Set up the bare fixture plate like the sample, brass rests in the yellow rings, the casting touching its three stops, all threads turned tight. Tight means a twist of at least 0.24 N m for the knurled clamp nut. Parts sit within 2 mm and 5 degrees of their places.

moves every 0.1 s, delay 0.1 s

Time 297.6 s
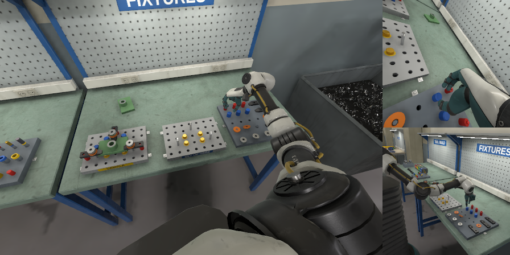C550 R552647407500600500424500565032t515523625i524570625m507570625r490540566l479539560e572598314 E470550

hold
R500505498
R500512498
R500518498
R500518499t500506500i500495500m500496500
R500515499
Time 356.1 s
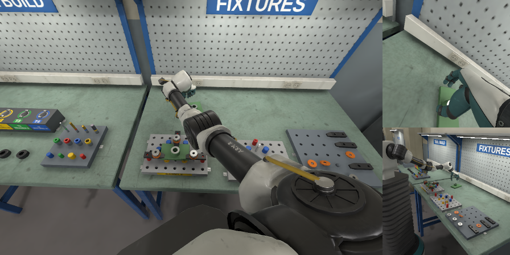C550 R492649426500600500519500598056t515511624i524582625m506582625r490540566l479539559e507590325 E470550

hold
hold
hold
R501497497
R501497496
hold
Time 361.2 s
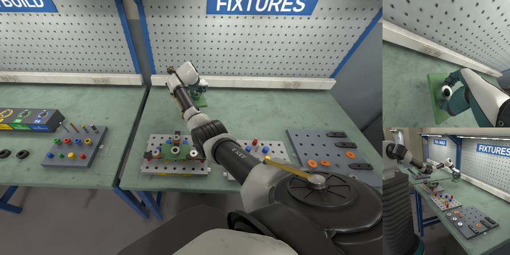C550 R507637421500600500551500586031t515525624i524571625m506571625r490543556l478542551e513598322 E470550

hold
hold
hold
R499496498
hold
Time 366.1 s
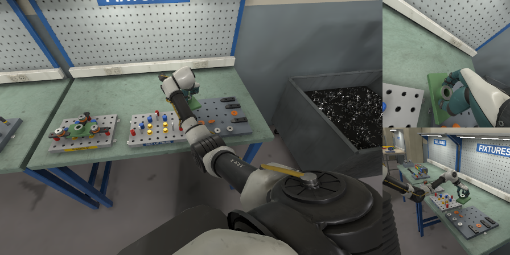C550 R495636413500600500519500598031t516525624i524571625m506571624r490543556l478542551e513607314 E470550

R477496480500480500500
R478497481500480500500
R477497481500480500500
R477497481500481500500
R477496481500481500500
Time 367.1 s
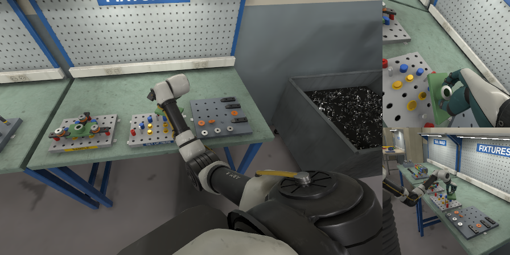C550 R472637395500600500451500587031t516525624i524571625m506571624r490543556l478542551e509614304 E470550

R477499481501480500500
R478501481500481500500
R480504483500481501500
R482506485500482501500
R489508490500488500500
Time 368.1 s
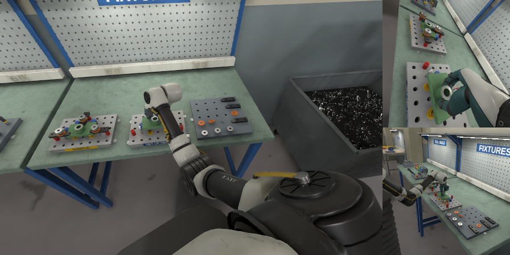C550 R457644384500600500416500555031t516525624i524571625m506571624r490543556l478542551e505615301 E470550

hold
hold
hold
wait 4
R501497498
hold
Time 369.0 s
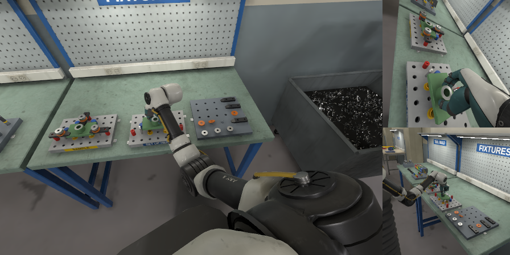C550 R457644384500600500416500555031t516525624i524571625m506571624r490543556l478542551e505615301 E470550

hold
hold
R501501497503502500500
R502506496505503500500
R501509496504502500500
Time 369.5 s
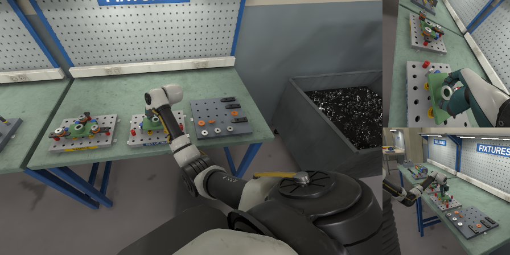C550 R458645384500600501417500556031t516525624i524571625m506571624r490543556l478542551e505616300 E470550

R499507498502501500500i496483495m501487495
R498504501
R497501502
hold
R499498499
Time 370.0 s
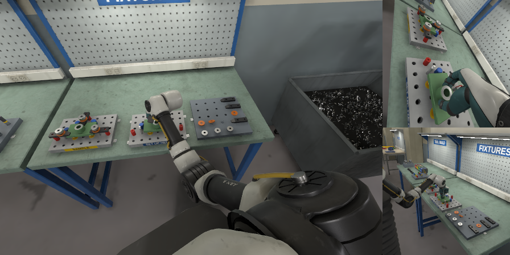C550 R457650384501600504418498558031t516524624i523571625m507571624r490543556l478542551e506617297 E470550

hold
R500499498
hold
hold
hold
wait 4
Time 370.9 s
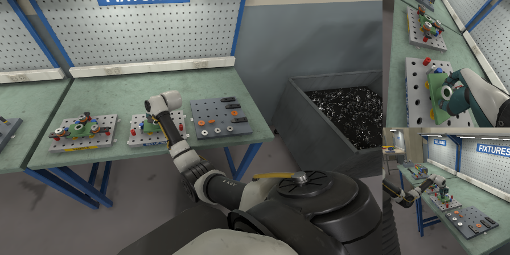C550 R457650384501600505418498558031t516525624i523571625m507571624r490543556l478542551e505617298 E470550

R499496498
R499495499
hold
R498495500501499500500
R498497499
R499499499
hold
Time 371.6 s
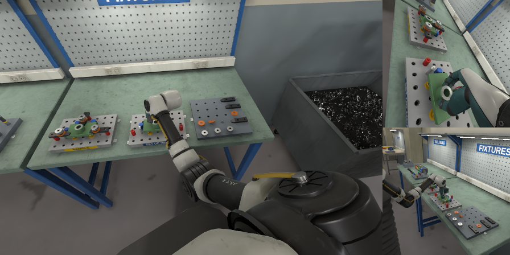C550 R457650384501600505418498557031t516524624i523571625m507571624r490543556l478542551e505617298 E470550

hold
hold
hold
hold
R499500499t501514496i499491498m500494498
Rt500499500i500499500m500499500
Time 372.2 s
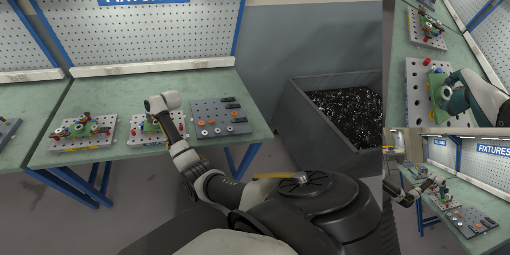C550 R457650385501600505418498557031t516524624i523571625m507571624r490543556l478542551e505617298 E470550

Rt500498500i500502500m500502500
R500499498t500497500i500505500m500504500
R500499498t500489500i500511500m500511500r500499502l500499501
Rt500488500i500511500m500512500r500497503l500499504
Rt500492500i500506500m500506500r500499505l500499503
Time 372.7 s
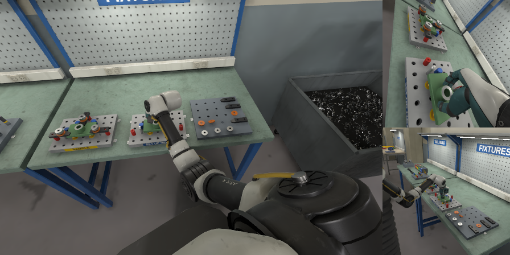C550 R457650385501600505418498557043t516519624i523577625m507576625r490543556l478541551e505617298 E470550

Ri500501500r500499503l501499505
Rr500500502l500500503
Rt500501500r500499505l500500503
R500494499t499506500i500490500m500490500r500499505l501499503
R500486499t500511500
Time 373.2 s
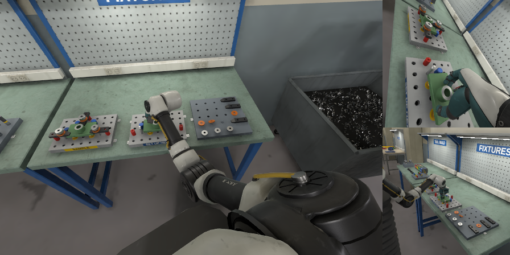C550 R457650385501600505418498557057t515511624i523582625m507582625r490541562l478540557e505617298 E470550

R505477501500502500500t500506500i500498500m500499500r500500501
R515471505500504500500i500497500m500497500r500500501
R529474511500508500500i501500500m500501500
R543483516499510500500t500507499i500495499m500495499r500500499l500500499
R551493519499512500500t500503500i500498500m500498500r500501500l500500501
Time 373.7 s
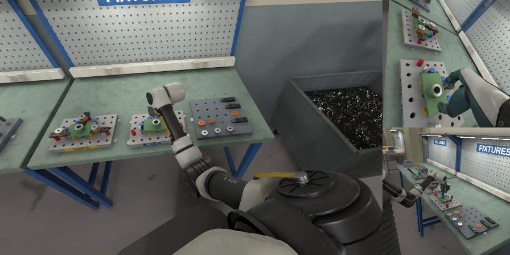C550 R463640387501600505421497561041t515518624i524574625m507574625r490540566l479539559e508616301 E470550

R553497520499512501500t500506500i499497500m500497500r500500499l500500499
R552498520499513501500t500498501i500501501m500502501r500500501l500500501
R552497520500512500500t500506499i500497500m500498500r500500499l500500499
R551498519500512500500t500498500i500501500m500500501r500500501l500500501
R552498520500512500500i500501500
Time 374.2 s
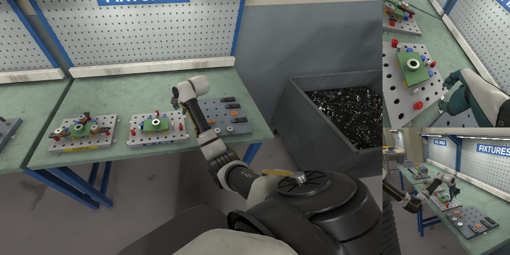C550 R489639397501600503436498577034t515523624i523571626m507572625r490540566l479539559e527617307 E470550

R552499520499513500500
R553498520499513500500
R552498520500512500500
R552498520500512500500
R552498519500512500500
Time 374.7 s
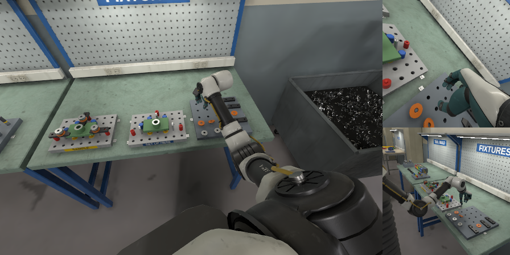C550 R516639408501600502455499589035t515522624i523572625m507572626r490540566l479539560e546612312 E470550

R553497520500513500500
R552498520500513500500
R551498520500512500500
R551500519500512500500
R550501519500512500500
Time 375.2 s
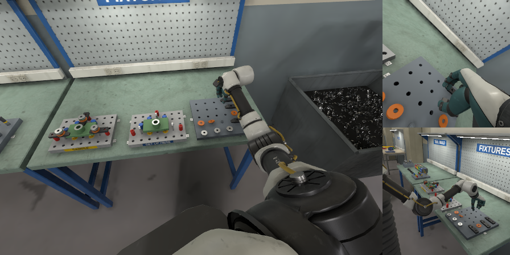C550 R543639419500600500475500597035t515522624i523572625m507572626r490540566l479539560e557604316 E470550

R542507515500511500500
R528513510500507500500
R516517504500504499500
R505514501
R500510499
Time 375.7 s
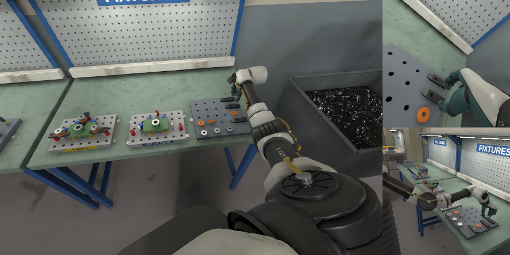C550 R562645426500600499491501600035t515522624i523572625m507572626r490540566l479539560e558597322 E470550

R499508498
R499506498
hold
R499499498
hold
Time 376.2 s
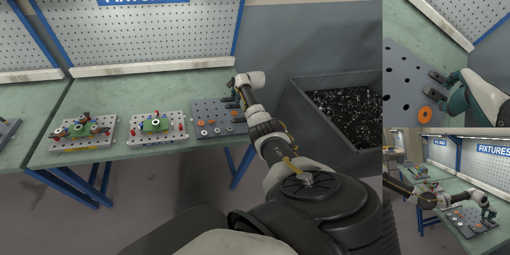C550 R563649426500600500491500600035t515522624i523572625m507572626r490540566l479539560e556597322 E470550

hold
hold
R500504498
R500511498
R499516498
R499517498t500504501i500495500m500495500
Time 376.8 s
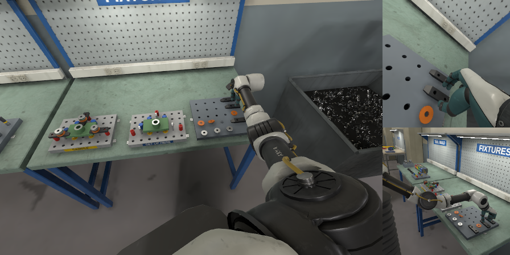C550 R563653426500600500491500600035t515522624i523572626m507572626r490540566l479539560e555598323 E470550

R500514498
R500509497t500501500i500498500m500499500
R499503497t500506499i500497500m500496499r500500499l500500499
Rt500502500i500499500m500499500
Rm500499500
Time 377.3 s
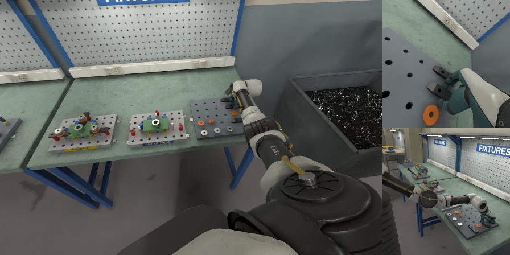C550 R563659426500600500491500600025t515527624i523567626m507567625r490540566l478539560e552597324 E470550

Ri500494500
hold
Rt500502499i500499499m500499499
Rt500511497i499497498m500495498
Rt501520494i499494497m499492497r500500497l501500497
Rt502523493i499490497m499490497
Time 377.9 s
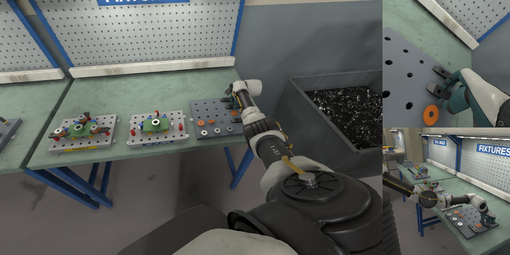C550 R563659426500600500491500600023t515527624i524565625m507566625r490540566l478539559e552597324 E470550

Rr500500497
Ri499489497r500500497l501501498
Rt502520493m500490496l501501498
Rr500500497l500500498
Rr500500497l500500498
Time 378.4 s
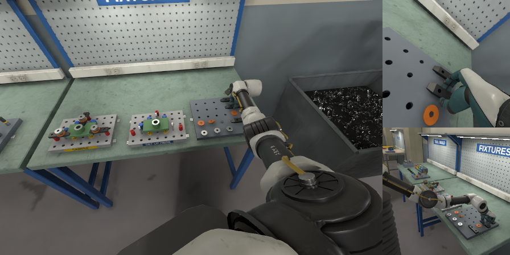C550 R563659426500600500491500600021t515529624i524565625m506565625r491540561l479540555e552597324 E470550

hold
Ri498490497r499501498l500501498
hold
R500496497
Rt503520494r500501499l500501499
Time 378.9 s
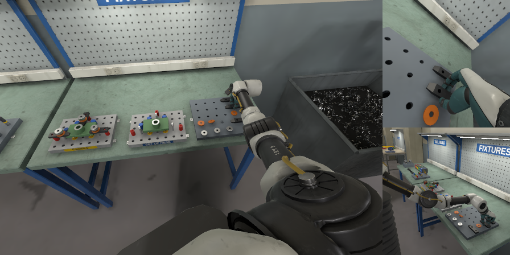C550 R563659426500600500491500600021t515529624i524565625m507565625r490540557l479541552e552597324 E470550

hold
hold
R499488497r500502499
R497478497
R492464494
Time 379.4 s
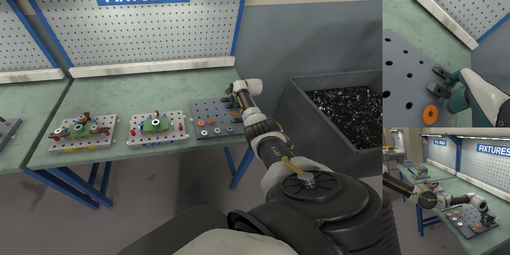C550 R563657426501600500491500600021t516529624i524565625m507565625r490542556l478541551e553598323 E470550

R483456489
R471458482
R459467476500499501500
R452481473
R449491472
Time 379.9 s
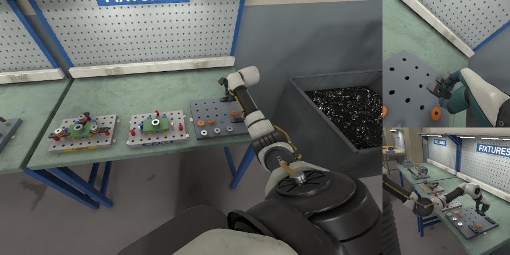C550 R549639419500600501490499600021t516529624i524565625m507565625r490543556l478541551e559604316 E470550

R448496472
R448497472500499500500
R449498472
R448499470
R450498471
